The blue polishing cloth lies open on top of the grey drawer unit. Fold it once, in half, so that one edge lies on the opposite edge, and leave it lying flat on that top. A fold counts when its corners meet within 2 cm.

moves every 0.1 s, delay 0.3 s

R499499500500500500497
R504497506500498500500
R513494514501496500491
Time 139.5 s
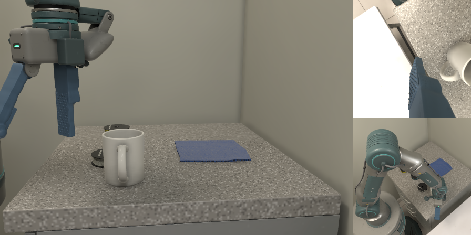C512 R458534376500600500563500578090e412390395

R524491524501494499500
R532490532502491499485
R536491537502489499500
R538492539503489499479
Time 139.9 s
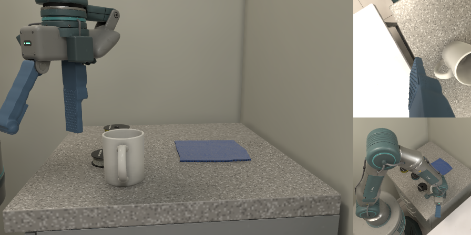C512 R462532379500600501560500580090e412390397

R538494539503490499500
R538496538503489499492
R538498538503489499500
R538500539503489499494
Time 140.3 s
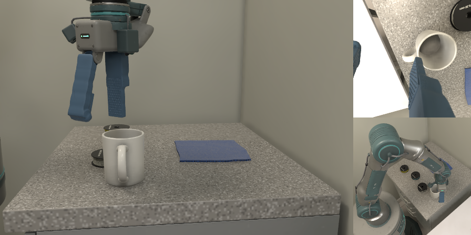C512 R477529394500600503547497588069e417391403

R538503539503489498500
R538506538503490498495
R537509537503490498500
R537512537503489499500
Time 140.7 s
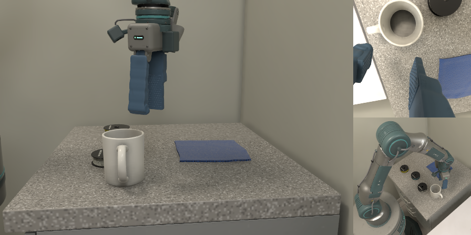C512 R493529410500600506533494594058e426396409

R536516536503489499500
R534520534503490498500
R531527532503490498500
R528533529503489498500
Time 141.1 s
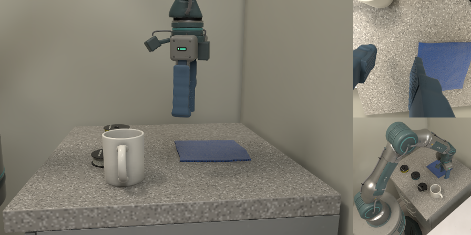C512 R510534426500600509518491598053e437405416

R522536522503490498500
R514535515503491498500
R507529508502494499500
R503523503502495499500
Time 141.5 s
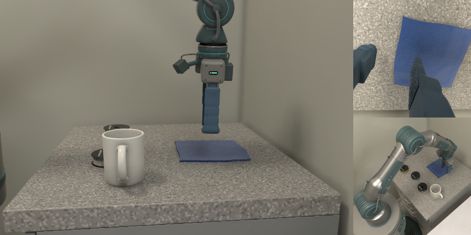C512 R523546439499599513503487599053e449420422

R501514500
R499506499
R498500499500500499500
hold
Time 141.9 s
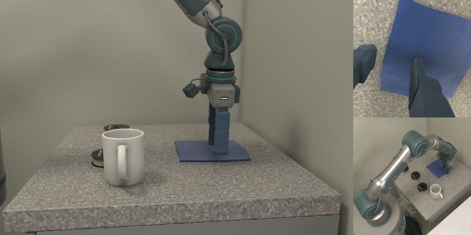C512 R526558442498599515494485599053e456431424

R499498500
R499499500
R497501499
R495502499
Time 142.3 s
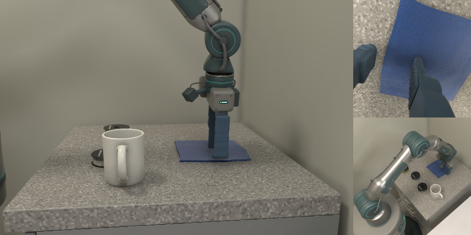C512 R526559442499599515494485599053e457432424

R495501499
R495501499
R495501499
R496502499
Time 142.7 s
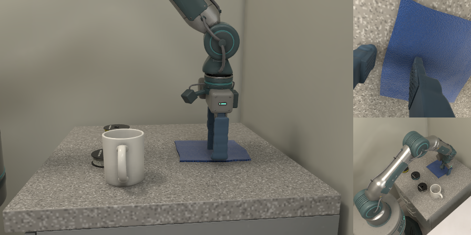C512 R525559442499599515494485599053e457432424

R498502499
R498503499
R499503500
R498503500
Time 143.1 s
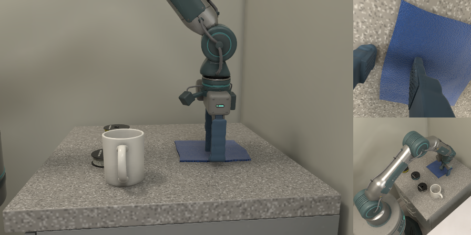C512 R524561441499599515494485599053e457431424

R499503500
R498503500
R499498500
hold
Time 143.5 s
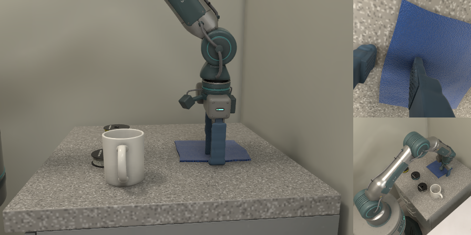C512 R524562441499599515494485599053e457433424

hold
hold
R498498500
hold
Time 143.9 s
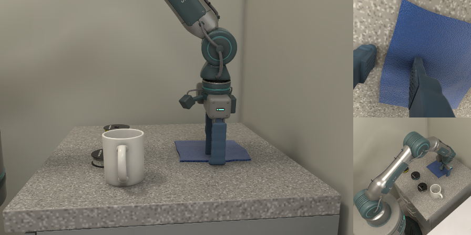C512 R524562441499599515494485599053e457433424

R498499500500500500490
R498500500501500500500
R499501500502500500484
R499502500503500500500
R499500500503500500494
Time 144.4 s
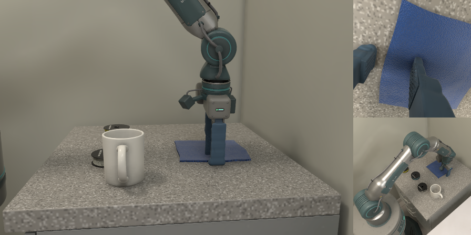C512 R524562441499599515494485599052e457433424

R499501500504500500500
R499500500505500500494
R498500500506500500500
R498500500508500501494
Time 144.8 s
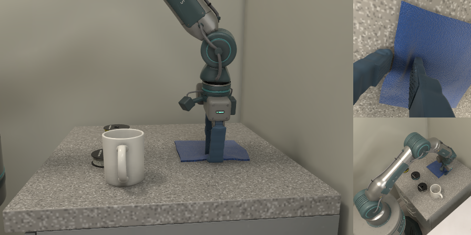C512 R524563441499598519494481598031e458433423

R498500500510500501500
R498500500511500501494
R498501500513500501500
R498501500515500501495
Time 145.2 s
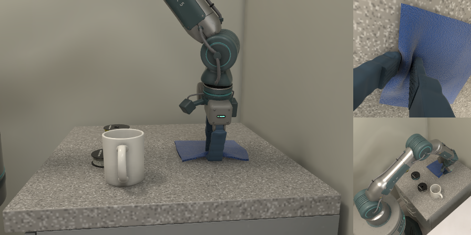C512 R524563441498596529494471596019e458434420

R498501499516500501500
R498501500515500501493
R498500500510500500500
hold
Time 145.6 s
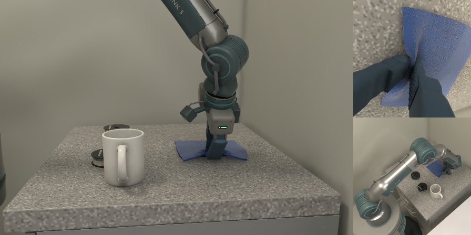C512 R524563441497589546494454589007e460437414

hold
hold
hold
R498496502492500500500
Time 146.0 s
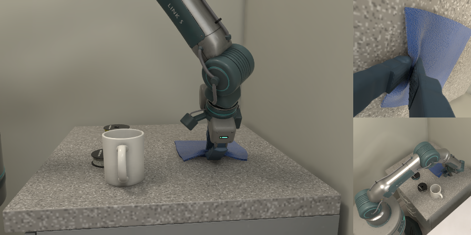C512 R524563441497583556494444582004e462441409

R498491504484500500500
R498485508480499499500
R498481509480499498500
R498480511480500498500
R498482513481500499500
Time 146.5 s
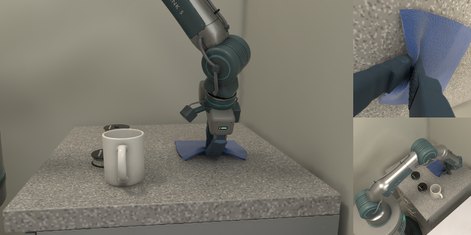C512 R524561442496589545495455589004e460437412

R498485516481500499500
R498487518481500499500
R498490520480500498500
R497494520480500498500
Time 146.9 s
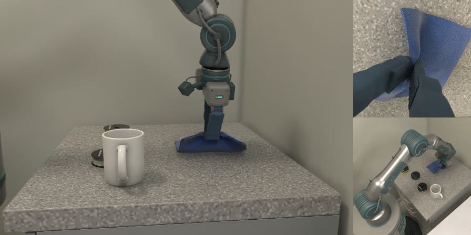C512 R524554447498598519494481598003e455428424

R497499520481500499500
R497502520481500499500
R497507519481499499500
R497509518482499498500
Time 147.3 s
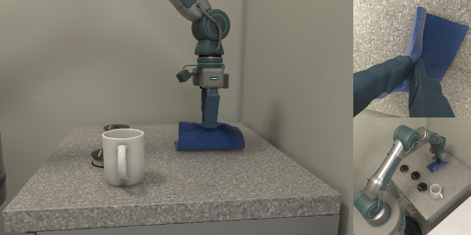C512 R523551455500600491494509599003e452428438

R497512515487500498500
R497513512492500499500
R498513508495500499500
R498511505496500499500
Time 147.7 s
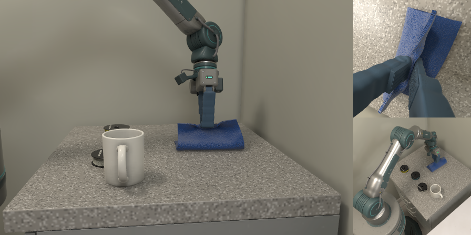C512 R523554463502594466493534594003e452437452

R498506502
hold
R499498500500500500500
hold
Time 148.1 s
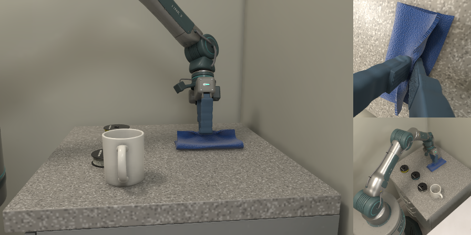C512 R522560466502591459494541591003e452445458

hold
hold
R498498500
R497497500
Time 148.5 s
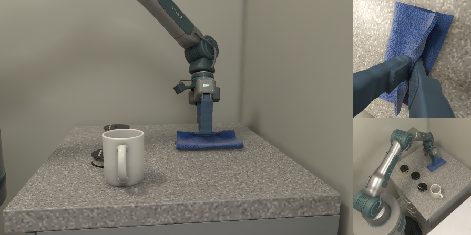C512 R523560466502591459494541591003e453446458

R497497500
R497497500
hold
hold
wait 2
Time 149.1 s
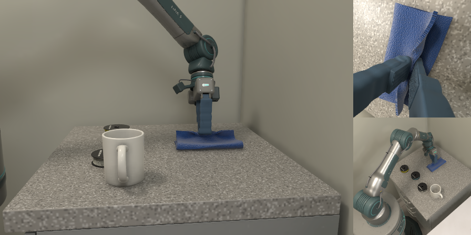C512 R522560466502591459494541591003e452445458

R499498500500500500511
hold
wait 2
R498499501500500500512
R498498508503500500500
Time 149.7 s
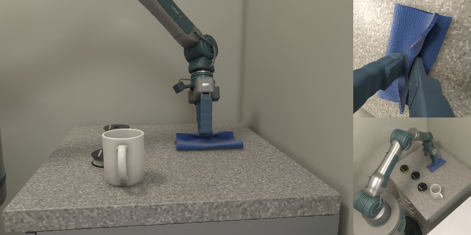C512 R522560466502591459494541591014e452445458

R497497518508500500512
R497494526512500500500
R495491530515500501511
R495484527517500501500
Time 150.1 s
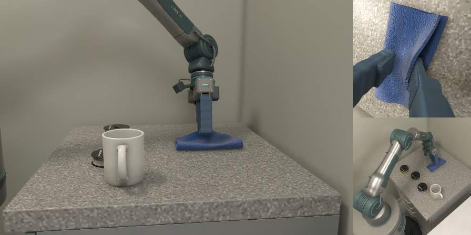C512 R522560469502592462494538592031e452445458

R494475520517500501508
R493465511517500501500
R492457505516500501504
R493453499513500501500
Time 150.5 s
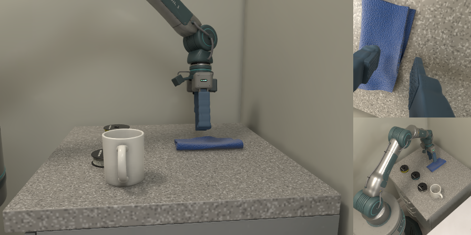C512 R521555480501598482494518598053e450439457

R493455496509500502500
R494463495505500501500
R495472496
R496484498
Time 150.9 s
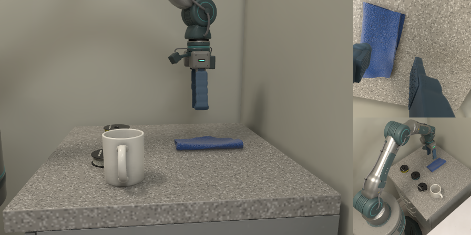C512 R518538482501600502493498600060e445424449

hold
hold
hold
hold
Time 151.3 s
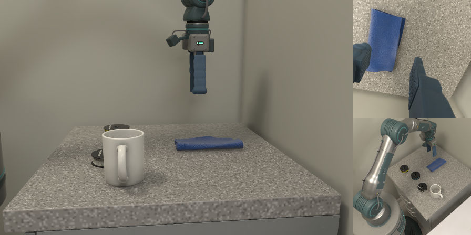C512 R516529480500600505493495600060e441417445

hold
hold
hold
hold
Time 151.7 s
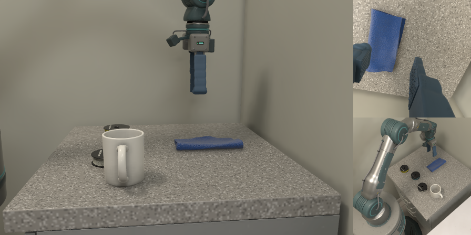C512 R516529480500600505493495600060e441417445

hold
hold
hold
hold
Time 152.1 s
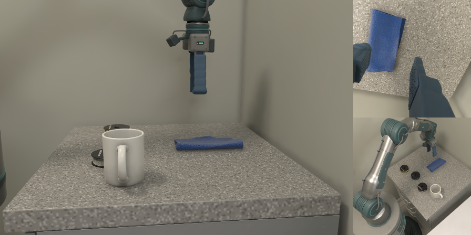C512 R516529480500600505493495600060e441417445

done
